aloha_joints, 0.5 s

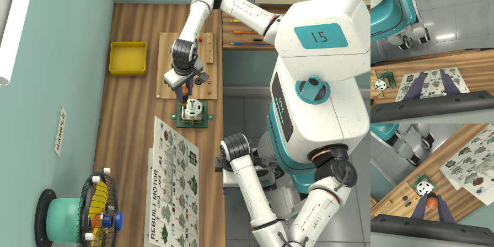R joints 99 45 -84 109 -79 99 -57, 419 -186 221, -1 0 -100, 85 53 0, 31. L joints 109 48 -79 121 -66 104 -111, 339 177 283, 0 0 -100, 16 99 0, 51. Torso joints 371. Base. Camera 526 628 1578, -6 -46 -89, -99 14 -1
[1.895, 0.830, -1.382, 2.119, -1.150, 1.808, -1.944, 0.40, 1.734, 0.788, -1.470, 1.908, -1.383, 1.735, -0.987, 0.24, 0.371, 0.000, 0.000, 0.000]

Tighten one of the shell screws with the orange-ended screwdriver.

[1.894, 0.830, -1.382, 2.120, -1.151, 1.807, -1.945, 0.40, 1.779, 0.786, -1.534, 1.896, -1.370, 1.696, 0.150, 0.17, 0.372, 0.000, 0.000, 0.000]
